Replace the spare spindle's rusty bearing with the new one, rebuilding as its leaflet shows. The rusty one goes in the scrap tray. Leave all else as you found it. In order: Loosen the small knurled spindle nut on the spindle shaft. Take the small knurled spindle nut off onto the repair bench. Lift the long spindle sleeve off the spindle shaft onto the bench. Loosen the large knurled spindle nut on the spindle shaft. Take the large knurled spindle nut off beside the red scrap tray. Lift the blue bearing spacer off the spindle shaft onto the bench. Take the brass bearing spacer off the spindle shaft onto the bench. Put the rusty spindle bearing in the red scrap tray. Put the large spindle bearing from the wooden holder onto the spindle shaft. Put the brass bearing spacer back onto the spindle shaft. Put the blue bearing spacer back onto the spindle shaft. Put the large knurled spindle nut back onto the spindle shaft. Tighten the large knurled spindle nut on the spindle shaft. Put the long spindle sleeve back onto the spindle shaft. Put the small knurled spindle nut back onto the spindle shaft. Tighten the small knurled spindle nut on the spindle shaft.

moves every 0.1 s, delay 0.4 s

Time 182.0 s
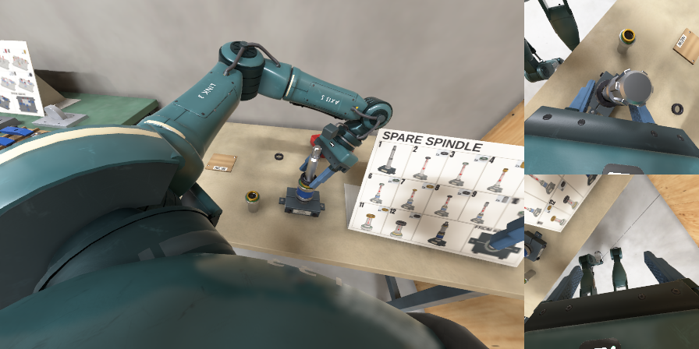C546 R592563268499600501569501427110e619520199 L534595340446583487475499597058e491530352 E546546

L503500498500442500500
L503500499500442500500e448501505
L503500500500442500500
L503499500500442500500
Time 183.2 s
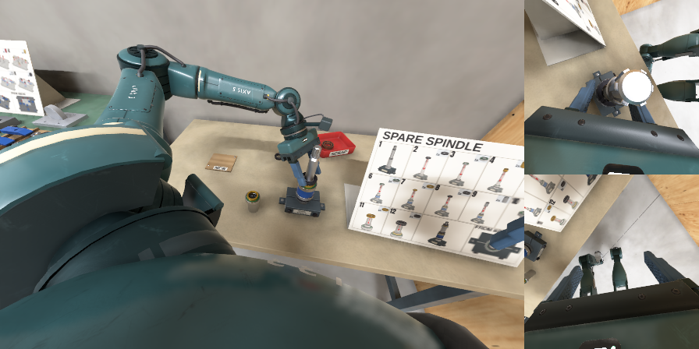C546 R593563268499600501569501427110e619520199 L536595339540584463431501427058e441532353 E546546

L500500503500463500500e503514502
L500500504500462500500
L500500503500460500500
L500499503500457499500
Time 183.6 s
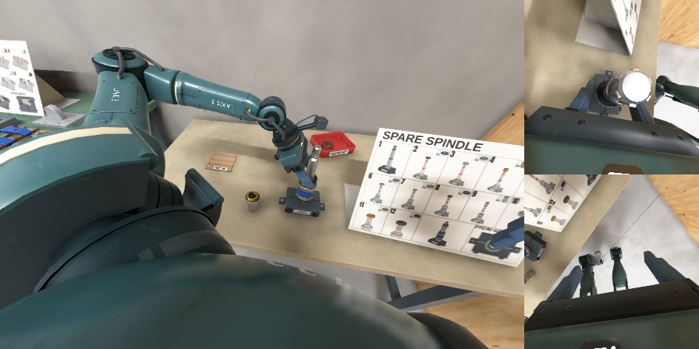C546 R593563268499600501569501427110e619520199 L537594340555583491481501402058e434532350 E546546

L499500503500454499500
L498500503500450499500
L498500502500446500500
L497500502500443500500e571498503
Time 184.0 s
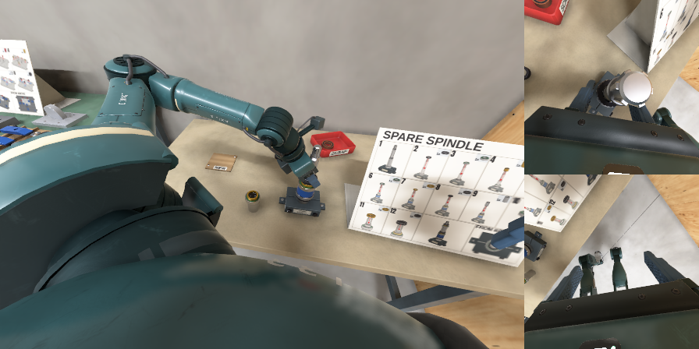C546 R593563268499600501569501427110e619520199 L537594341552583521535501406058e438535352 E546546

L497500501500441500500e567498497
L496501500500442500500e558485491
L496501498500445500500e548471487
L497498499500456500500e532474488
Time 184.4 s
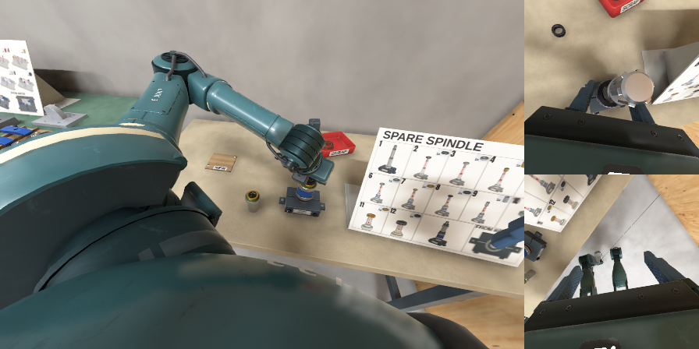C546 R593563268500600501569501427110e619520199 L536594342527582550588500452058e460535357 E546546

L498499499500470500460e518485492
L498501500500485500460
L500500500500498500460
L501500500500512500460
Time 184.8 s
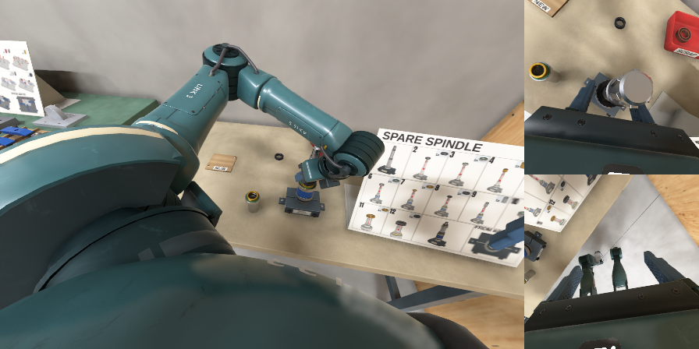C546 R592564268499600501569501427110e619520199 L535595342482583554595500532058e485529354 E546546

L502500501500527500490
L503500501500542500490e476491505
L503500501500553500490
L504500501500558500500e450494507
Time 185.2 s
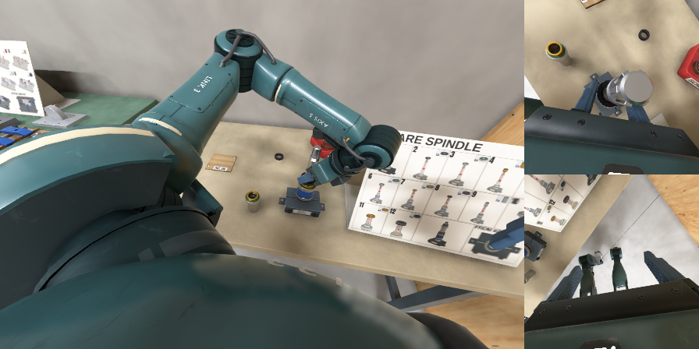C546 R592564268499600501569501427110e619520199 L534595342468582547583500556047e490526352 E546546

L503500500499557501500e439500506
L503500499500556501500
L502500498500555501500e430509496
L502500498500549501500
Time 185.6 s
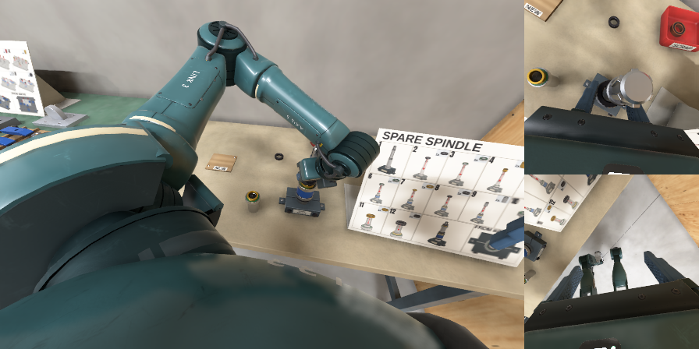C546 R592563268499600501569501427110e619520199 L535595343498582557600500504047e480523354 E546546

L501500498500543501500
L500500498500540500500e464506489
L500500498501536500500
L500500498501533500500
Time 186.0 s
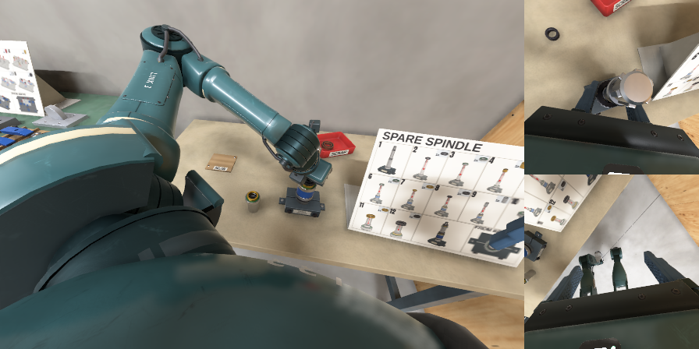C546 R593563268499600501569501427110e619520199 L537595342540582540571500429047e453525355 E546546

L499500498501533500500e488511497
L499501498501533500500e495516500
L499501498501534501500
L498501498501535501500
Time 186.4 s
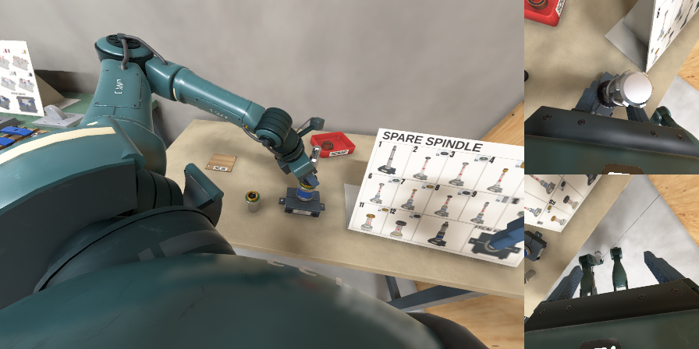C546 R593563268499600501569501427110e619520199 L537595341555583512520501402047e437527351 E546546

L498501498501538500500
L497501499501543500500
L497501499501548500500
L496501499501552501500
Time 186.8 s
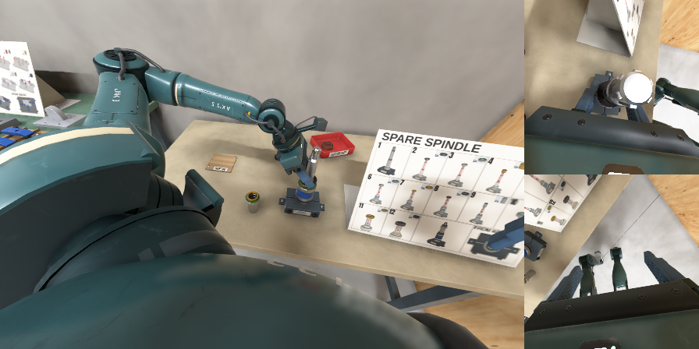C546 R592564268499600501569501427110e619521199 L537596340554583485472500404047e434533350 E546546

L496501499501556500500
L496501500501558500500e557497506
L496501501501559500500
L496501502501559500500
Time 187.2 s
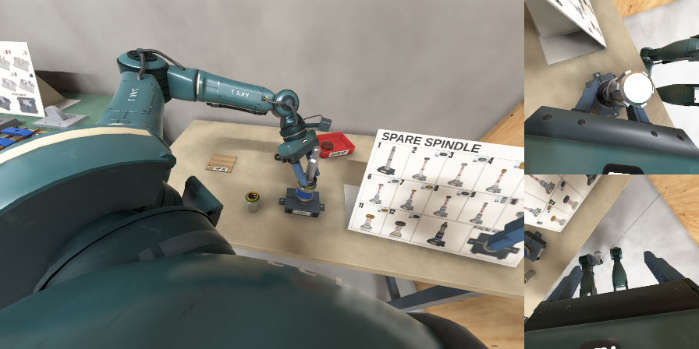C546 R592564268499600501569501427110e619521199 L536596339535583456422500438047e444533354 E546546

L496501503501558499500
L497501503501558499500e545496492
L498501504501557499500
L499501503500547500500
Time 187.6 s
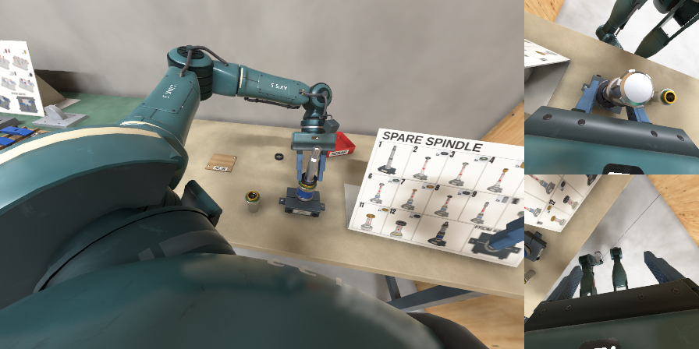C546 R592563268500600501569501427110e619520199 L535595338491583445401500516047e467532357 E546546

L500500503500534500500
L500500502500519500500
hold
hold
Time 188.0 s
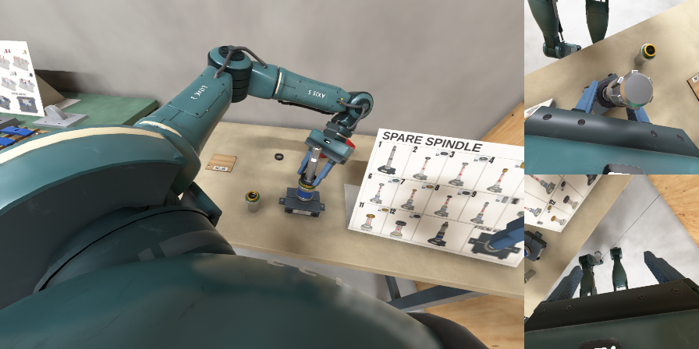C546 R593563268500600501569501427110e619520199 L534595339453583470446500584047e486532354 E546546

L501500501500500499511
L501500500500498499500
L501500499500488500500e495498501
L500501498500476500500
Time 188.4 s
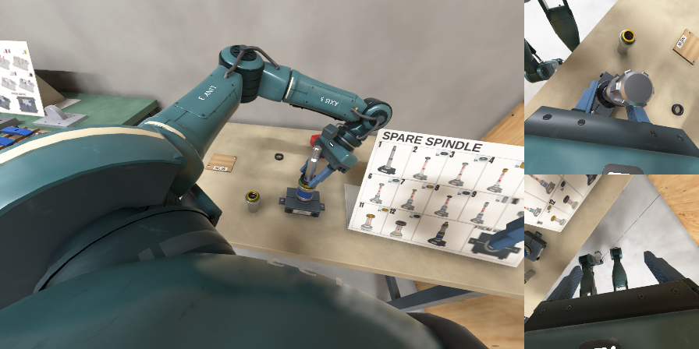C546 R592564268499600501569501427110e619520199 L533595340445583487476500597047e490531352 E546546

L500501498500461500500
L501501498500449499500e469505509
L503500498500443499500
L503499498500442500500e453501507
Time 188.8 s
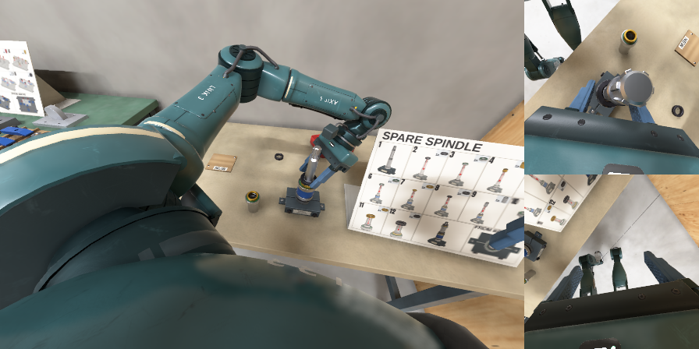C546 R592564268499600501569501427110e619520199 L534595340447583483469500595058e490531353 E546546

L503500499500443500500
L504500500500442500500
L504500500500442500500e444500496
L503499501500442500500e443497491
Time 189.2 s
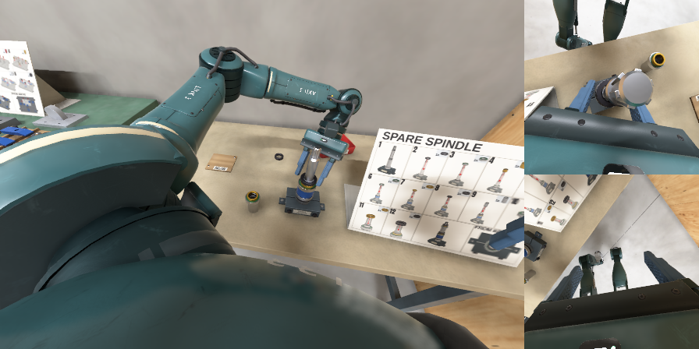C546 R593564268499600501569501427110e619520199 L534595339470584454416500555058e478533356 E546546

L503499502500445499500
L503499502500449499500
L502500502499454499500
L502500502499460499500
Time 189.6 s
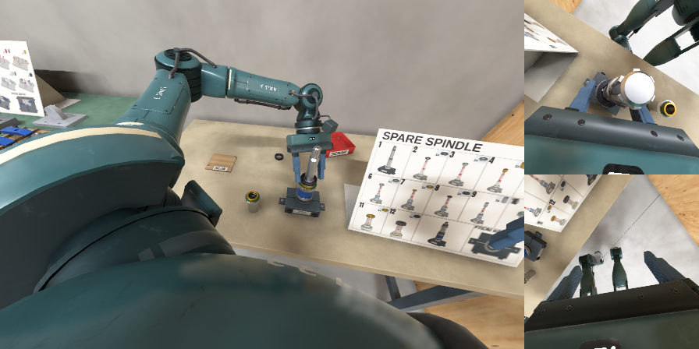C546 R593564268499600501569501427110e619520199 L536596339514584447403500474058e455533356 E546546

L501500503499463500500e487495494
L501500502500464500500e492500497
L501500502500464500500e497508500
L500500503500464500500
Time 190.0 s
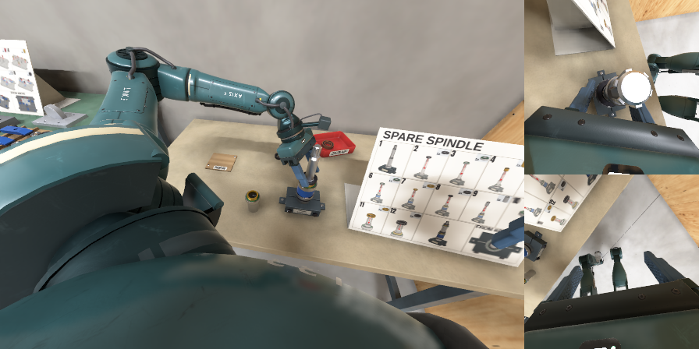C546 R593563268499600501569501427110e619520199 L537595340547583471446501416058e437533352 E546546

L500500504500464500500
L500500504500462500500
L499500503500459500500
L499499503500456499500
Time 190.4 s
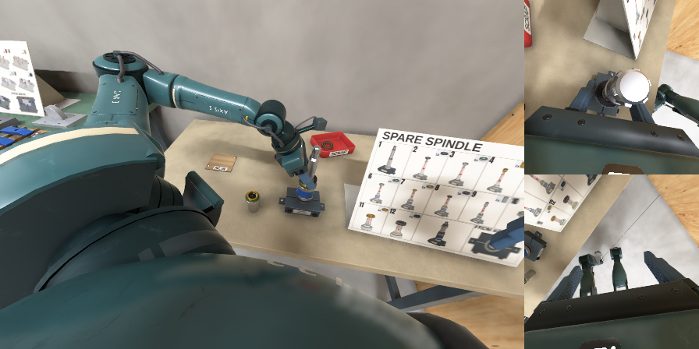C546 R593564268499600501569501427110e619520199 L537595340556583499496501400058e433534350 E546546

L499500503500451499500
L498500502500446499500
L497500501500443500500e571498503
L496500501500441500500
